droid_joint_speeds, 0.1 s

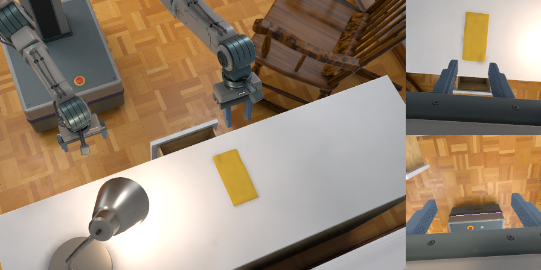R joints 41 -20 55 -15 -98 11, 693 -22 789, 0 0 -100, 0 -100 0, 110. L joints 75 9 36 6 -88 -8, 892 358 1073, 39 0 -92, 0 -100 0, 45. Torso joints 747. Camera 1299 -22 2216, -32 22 -92, 39 92 9

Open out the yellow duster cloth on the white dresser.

[0.03, 0.00, -0.02, 0.01, -0.01, 0.00, 0.00, 0.02, 0.00, 0.00, 0.00, -0.02, 0.00, 0.59, -0.094]
